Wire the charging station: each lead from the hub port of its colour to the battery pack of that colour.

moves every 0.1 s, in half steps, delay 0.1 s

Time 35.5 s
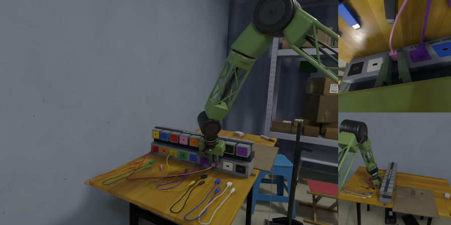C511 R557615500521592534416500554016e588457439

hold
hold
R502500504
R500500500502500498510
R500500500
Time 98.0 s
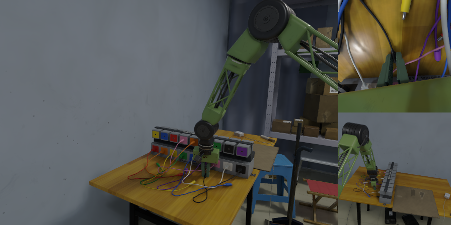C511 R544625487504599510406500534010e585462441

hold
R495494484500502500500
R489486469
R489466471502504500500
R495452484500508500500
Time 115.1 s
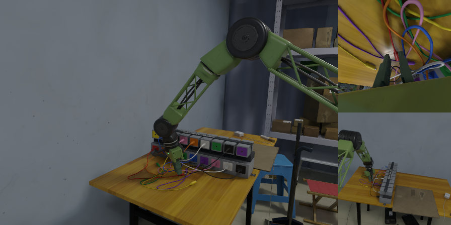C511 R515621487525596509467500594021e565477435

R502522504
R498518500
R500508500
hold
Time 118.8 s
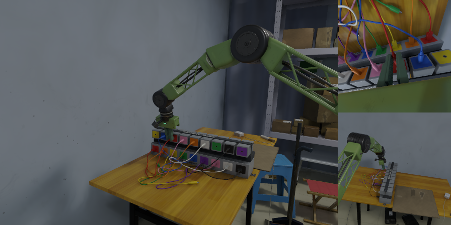C511 R504595528513597521416500554010e573480448

R507500512
R509500516
R513500519
R513500519502500500500
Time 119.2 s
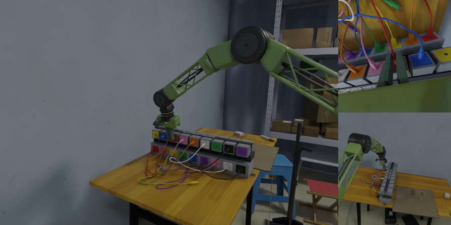C511 R505595530514597521416501554010e573481449

R513500519
hold
R507500512
hold
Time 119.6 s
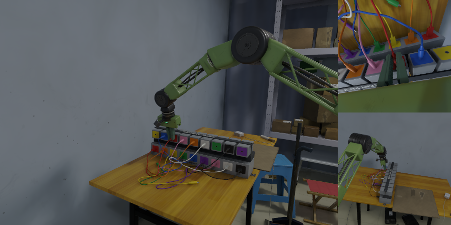C511 R505595531513597521416500554010e574481450

hold
R504500504
R500500500502500498510
R500500500
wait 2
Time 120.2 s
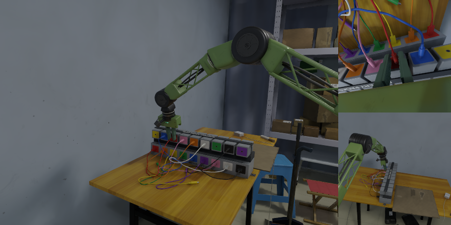C511 R506595532514597521416500554020e574481450

R500496498
R496482490
R493468476500500502500
R502472458498506502500
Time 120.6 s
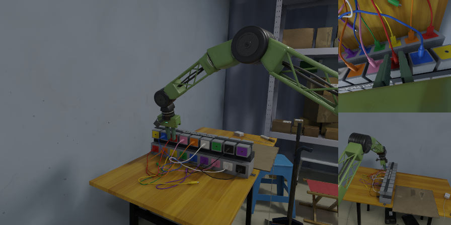C511 R505592529514597521416500554020e574478447

R515484441498516502500
R528498423498524504500
R536504410496530506500
R540512408496532506500
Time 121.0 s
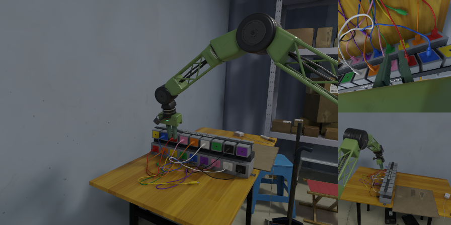C511 R509590515514597518424499565020e577467439

R540520408496532504500
R540522406496532504500
R540526408494532504500
R540528412494532506500
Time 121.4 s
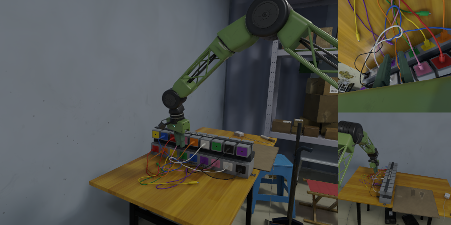C511 R518594494514598513442498581020e580458431

R538534418496532506500
R531546425496532504500
R525564437496530504500
R520570451496528504500
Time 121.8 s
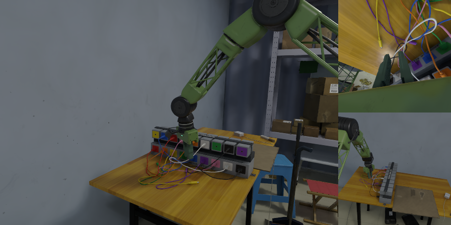C511 R525603477512599507463498593020e580455427

R518562461496524504500
R511550474498516502500
R507536484498508502500
R502518494
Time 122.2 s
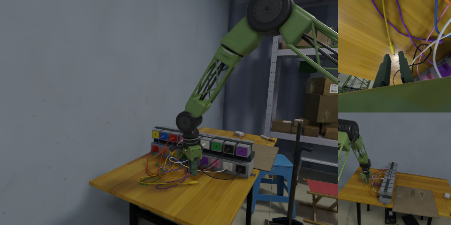C511 R528616469510599503478499598020e577459428

R502506500
hold
hold
R500516500
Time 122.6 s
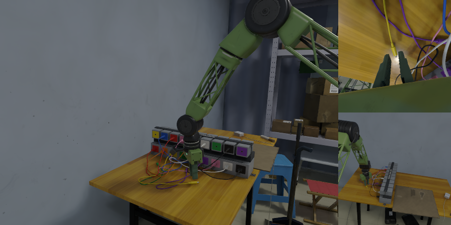C511 R529618469510599502479500598020e576460429

R500530500
R500534500
R500526500
R500518500
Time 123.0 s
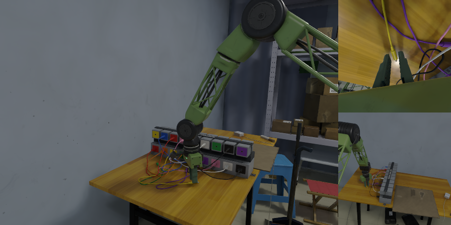C511 R529623469510599502479500598020e574464431

R500510500
hold
R500500500500498500480
hold
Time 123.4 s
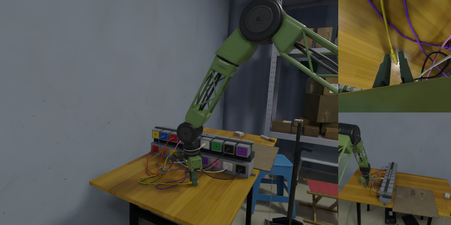C511 R529625469510599502478500598020e573465431

R500500500
hold
R500502500
hold
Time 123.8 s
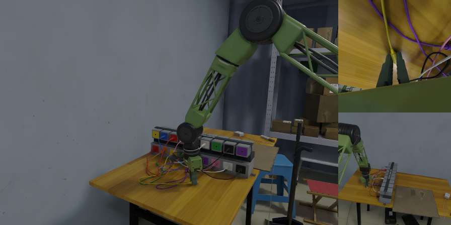C511 R529625469510599502478500597011e573465431

hold
hold
R500480500
R496458500500496500500
R484444503500490500500
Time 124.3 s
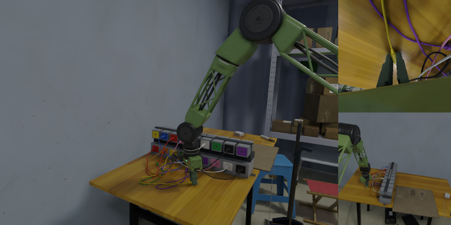C511 R528622469510599502477500597011e575462429

R464448508500486498500
R437456515500484498500
R419468518500482500500
R409478520500482500500
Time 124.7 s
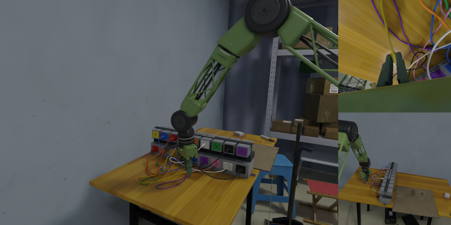C511 R518611471511599503467500594011e573462426

R407478520502482500500
R405480520502480500500
R409480524500480500500
R420480534500482502500
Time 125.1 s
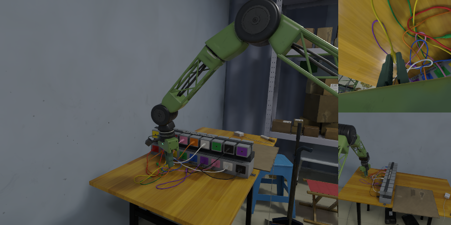C511 R498607476511599505453500588011e565470426

R432482549500482502500
R453484568502482500500
R470488585502482500500
R482488593500482500500
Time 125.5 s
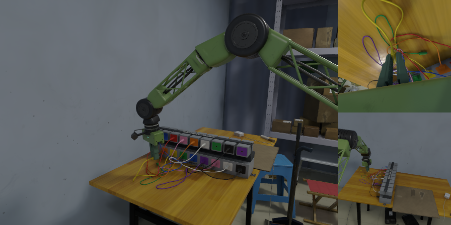C511 R485603488510599507441500581011e561480432

R484486595500482500500
R483488597502480500500
R484486595502480502500
R484488595500480500500
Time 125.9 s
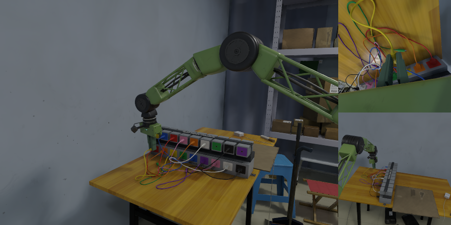C511 R481599509509599508430500571011e561491443

R486488595500480500500
R484490595502482500500
R486488591502482500500
R490492580500484500500
